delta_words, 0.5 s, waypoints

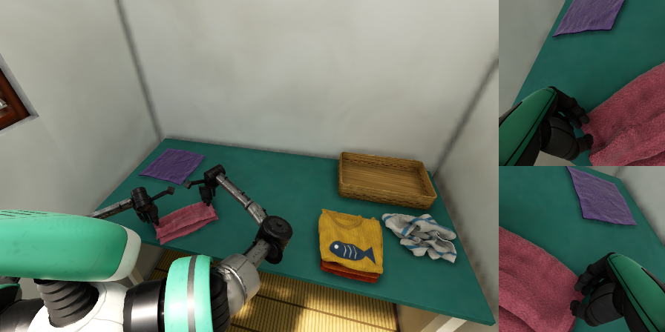R -219 805 763, -2 99 -16, -49 13 86, 14, tips 15 31 124, 21 60 125, 4 61 125, -12 62 121, -28 63 110. L -414 805 664, 7 99 -10, 51 -13 -85, 16, tips 15 -32 124, 21 -62 126, 4 -63 125, -13 -62 122, -28 -63 109. Base. Camera 1651, -2 62 78, 100 4 0

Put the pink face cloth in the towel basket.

R left 1 down 18 away 1 tipnear 1 tipright 1 close 13t501512497i500493499m499496499r500492500l500493500 L down 19 away 1 tipnear 1 ccw 1 tipright 1 close 8t500495499i500506499m500503500r500502500l501502500 B500500500
